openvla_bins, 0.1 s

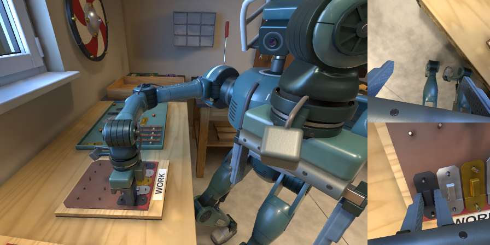R -146 209 506, -2 89 46, 3 -46 89, 19. L 120 107 244, -2 89 46, -58 -39 72, 110. Base. Camera 455, 2 -89 -46

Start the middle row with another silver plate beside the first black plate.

128 124 126 128 128 128 43 128 128 128 128 128 128 255 128 128 128
